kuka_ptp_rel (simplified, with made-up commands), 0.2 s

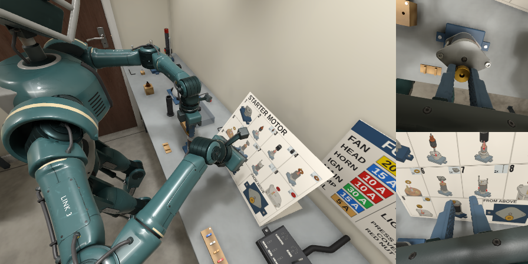R joints 47 76 -46 116 -119 50 29, 533 -330 197, 75 19 -64, 24 -97 -1, 24. L joints 90 -9 -88 71 -91 92 82, 425 -132 152, 0 0 -100, 4 -100 0, 21. Torso joints 413. Base. Camera 252 -613 673, 28 64 -71, 93 -37 3

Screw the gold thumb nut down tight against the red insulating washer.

L: PTP_REL {A1 -0.02, A2 0.14, A3 0.01, A4 -0.08, A5 0.32, A6 -0.23, A7 -22.69}
L: GRIP(15.9)
